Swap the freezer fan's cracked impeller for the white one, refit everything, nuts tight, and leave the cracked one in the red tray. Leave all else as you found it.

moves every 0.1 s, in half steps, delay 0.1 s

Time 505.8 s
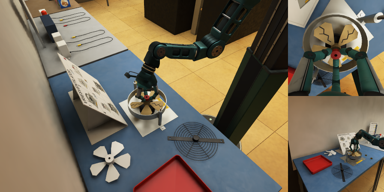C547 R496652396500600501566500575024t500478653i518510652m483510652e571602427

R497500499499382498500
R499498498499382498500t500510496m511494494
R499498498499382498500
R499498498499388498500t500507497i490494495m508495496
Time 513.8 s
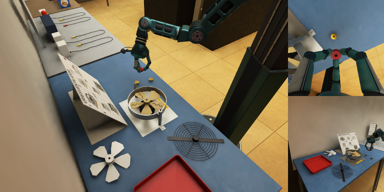C547 R488652454500600500553500585023t500480652i518510653m483510652e560596449

R492550559501536502500i487490493m512491494
R493548556500534500500i487490493m512491494
R494544549500530500500i487490493m512491494
R494540540503526501500i487490493m512491494
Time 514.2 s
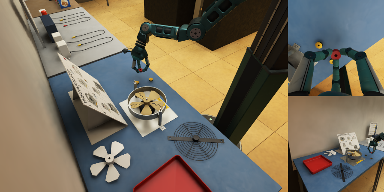C547 R486662466501600499572500569023t500480652i518510653m483510652e560595454

R496540530503518501500i487490493m512491493
R498540519501512502500i487490493m512491493
R499536507i487490493m512491493
R499528503t500509496i490492495m509493495
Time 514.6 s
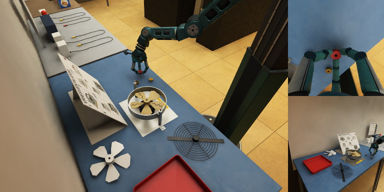C547 R486671471500600500580500560023t500480652i518510653m483510652e557592457

R500514500t500503499i497497499m503498499
Rt500499500i501500500m499500500
Rt500499500i501501500m499501500
Rt500498500i502501500m499501500
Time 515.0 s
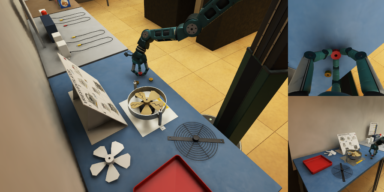C547 R485673471500600500580500560026t500479653i519511653m482511653e556591458

Rt500498500i502501500m498501500
Rt500494500i505503500m495503500
Rt500493500i506503500m494504500
hold
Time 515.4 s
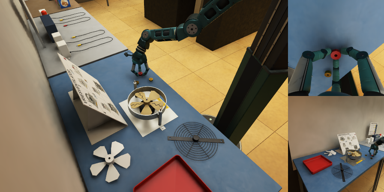C547 R485673471500600500580500560034t500474653i522513653m479512653e556591458

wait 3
Ri500500499
hold
hold
R500486500t500496500i504502500m496502500
R500472500
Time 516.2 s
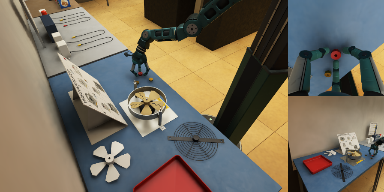C547 R485673471500600500580500560042t500470653i525515652m475515653e556591458

R500460500t500497500
R500454496
R505448478500496504500
R515446456499492512500
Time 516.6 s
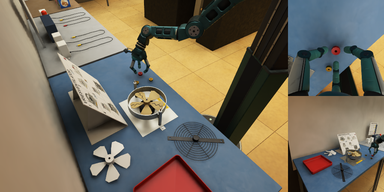C547 R485666471499600500580500560050t500467653i529517652m471517653e559593456

R525450429498488519500
R532456406496484524500
R534462397496482526500
R534462395497482528500
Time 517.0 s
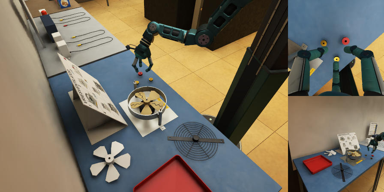C547 R489655458487599498575511566050t500467653i529517652m471517653e572602448

R532462396495482528500
R532464396495480528500
R532466396495480528500
R530466396495482528500
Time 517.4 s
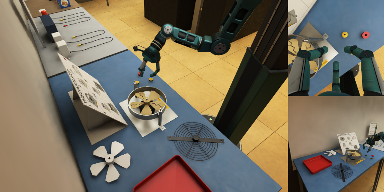C547 R496647437468595493562526574050t500467653i529517652m471517653e589608440

R529466395495482528500
R529468395495482528500
R530470396495482527500
R525472401497482521500
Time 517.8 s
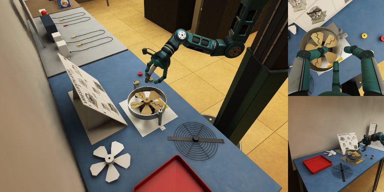C547 R502640415451586486545539580050t500467653i529517652m471517653e602610436

R508490426501486502500
R489510457506492480500
R476522480511498466500
R474526490514500463500
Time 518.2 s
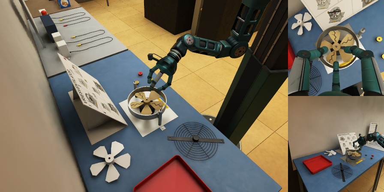C547 R504638399451585482536539585050t500467653i529517652m471517653e602610436

R474526492513500461500
R477526493513500461500
R479526492512500464500
R479524492512500468500
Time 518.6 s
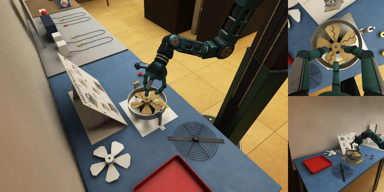C547 R500644398475597491544519587050t500467653i529517652m471517653e584607432

R480524494511500471500
R482526495509500476500t500502500i498499500m502499500
R489534496506500484500t500506498i493496498m508496497
R497540497503500492500t500502500i498499500m502499500
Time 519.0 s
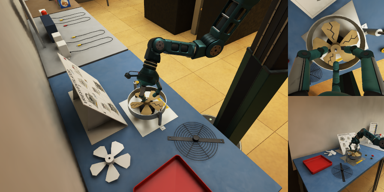C547 R496649396496600499547503588050t500467653i529517652m471517653e570602428

R500538500t500505500i496498500m504498500
R500526500i497499501m502499501
R501514502t500504500m504498500
Rt500505500i496498500m504498500
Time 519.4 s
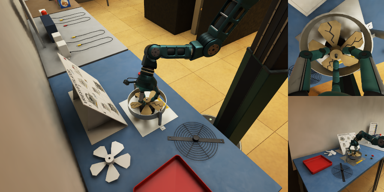C547 R496656396500600500547500588039t500472652i524514652m476514652e568601427

Ri496498500m504498500
Rt500504500i496497500m504498500
Rt500499500i500500499m504498500
Rt500506498i493496497m506496497
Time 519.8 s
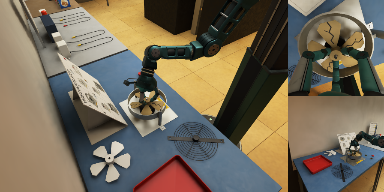C547 R496657396500600500547500588032t500476653i522512653m479512653e568601427

R500498500t500514494i483490491m516491491
R499488498t500517493i480488490m518490490
R499474498
R500468500
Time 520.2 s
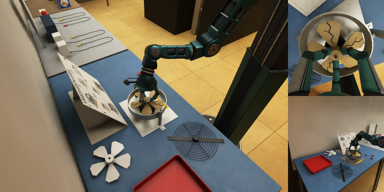C547 R496656396500600500547500588029t500477652i520512652m481511652e568601427

R500466500
R500468500i482489491
R500468500t500516492i481488489m518489490
R500466500t500519491i478487488m520488488
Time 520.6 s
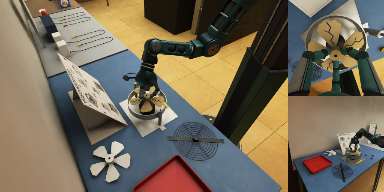C547 R496649396500600500547500588029t500477652i520512652m481511652e568601427

R501462502t500521490i476485486m523487486
R511456504t500521489i475485484m524486485
R526452508
R544456515i475485485
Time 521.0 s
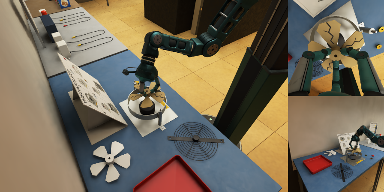C547 R497641397499600500547500588028t500477652i520511652m481511651e567600427

R557460520
R560468521
R553474520
R540480515
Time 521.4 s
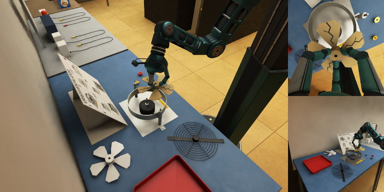C547 R508633401499600500547500588028t500477652i520511652m481511651e574604429

R529484511
R516492506
hold
Ri476484485
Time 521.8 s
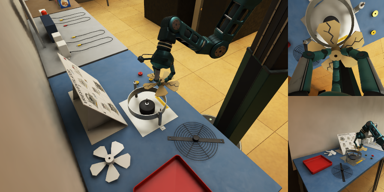C547 R514630403499600500547500588028t500477652i520511652m481511651e578605431

R500500500i476484485
Ri476484485
Ri476484485 B502500505
Ri476484485m523485485 B504500514
Ri476484485m523485485 B508500527
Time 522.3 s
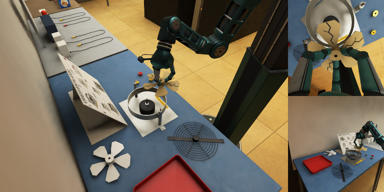C547 R513630402500600500546500589028t500477652i520511652m481511651e578605430

R499500498i476484485m523485485 B511500538
Ri476484485m523485485 B514501549
R498500496i476484486m523485486 B516501559
R499500498500498500500i476484486m523485486 B519501568
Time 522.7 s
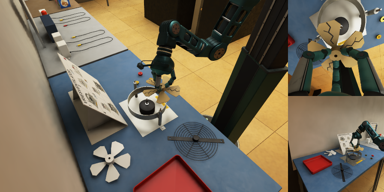C547 R513630391500600500537500593028t500477652i520511652m482511651e575605426

R501500497i476484485m523485485 B521502576
Ri476484485m523485485 B523502583
Ri476484485m523485486 B524502588
Ri476484485m523485486 B525503591
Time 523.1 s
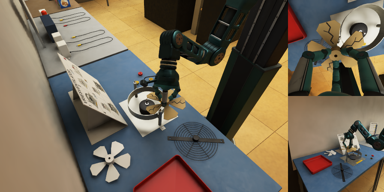C547 R516630368500600500518500598028t500477652i520511652m482511651e570605416

Ri476484485m523485486 B526503594
Ri476484485m523485486 B526503593
Ri476484485m523485486 B526503591
Ri476483485m523485486 B526503589
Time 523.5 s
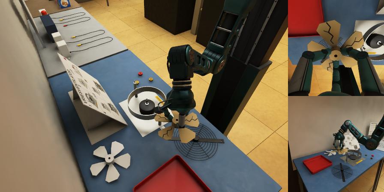C547 R526630342500600500493500600028t500477652i520511652m482511651e566605401

Ri476483485m523485486 B525503584
Ri476483485m523485486 B523503579
Ri476483485m523485486 B521503572
Ri476483485m523485486 B519502562
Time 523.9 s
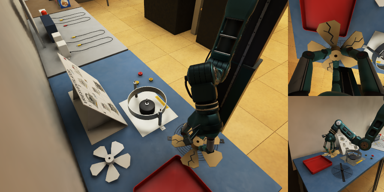C547 R541630320500600500470500595028t500477652i520511652m481511651e567605387

R501498502i476483485m523485486 B516502553
Ri476483485m523485486 B513502543
R499498503i477483485m523485486 B510502534
Ri477483485m523485486 B507502522
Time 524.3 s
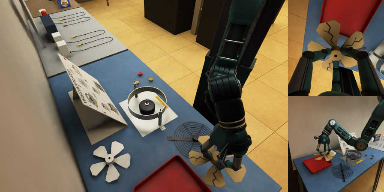C547 R553630308500600500456500590028t500477652i520511652m482511651e569605378

Ri477483485m523485486 B504502511
R499498503i477483485m523485486
Ri477483485m523485486
Ri477483485m522485486
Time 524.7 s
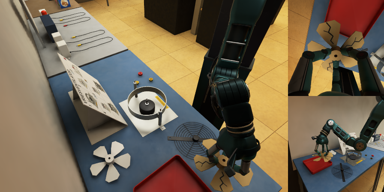C547 R555630306500600500454500589028t500477652i520511652m482511651e569605375

Ri477483485m522485486
Ri477483485m522485486
Ri477483485m522485486
Ri477483485m522485486
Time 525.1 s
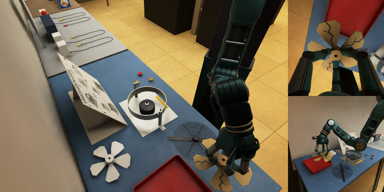C547 R555630306500600500454500589028t500477652i520511652m481511651e569605375

Ri477482485m522485486
Ri477482485m522485486
Ri477482485m522484486
R497502499t500522489i477482485m522484486 B500500500
R486510493500504500500i477482485m522484486
R469520485500510500500t500521489i477482485m522484486
R452530480500514500500i477482485m522484486
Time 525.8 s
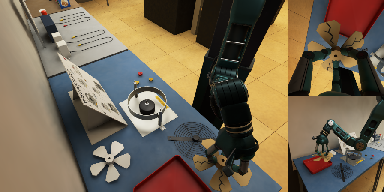C547 R554631306500600500455500589028t500477652i520511652m481511651e569605375

R440538474500518500500i477482485m522484486
R429546469500520500500i477482485m522484486
R423550465498524501500i477482485m522484486
R423550467498524501500i477482485m522484486
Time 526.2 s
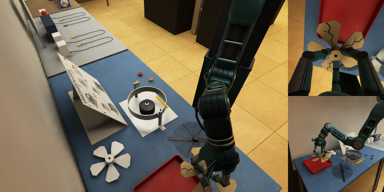C547 R542639301500600501466500594028t500477652i520511652m481511651e565603372

R427546469499522503500i477482485m522484486
R435542472499518503500i477482485m522484486
R445536475498516501500i477482485m522484486
R454532481498514501500i477482485m522484486
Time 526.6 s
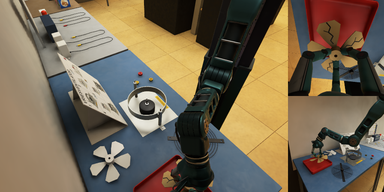C547 R527649294500600501481499598028t500477652i520511652m481511651e559600367

R465528485498510501500i477482485m522484486
R481526491500506500500i477482485m522484486
R491522495i477482485m522484486
R499512498i477482485m522484486
